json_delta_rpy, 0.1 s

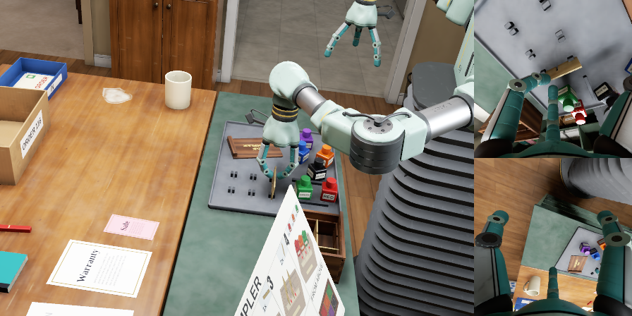R 379 -174 1021, 0 0 -100, 0 100 0, 142, tips 0 -82 147, 71 41 147, -71 41 147. L 502 284 865, -2 7 -100, 17 -98 -7, 77, tips 0 112 126, 12 -6 146, -12 -7 147. Base. Camera 394 1377 1635, 15 -81 -56, -96 -25 10

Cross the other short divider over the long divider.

{"left": {"position": {"x": 0.1, "y": -0.3, "z": -3.3}}}
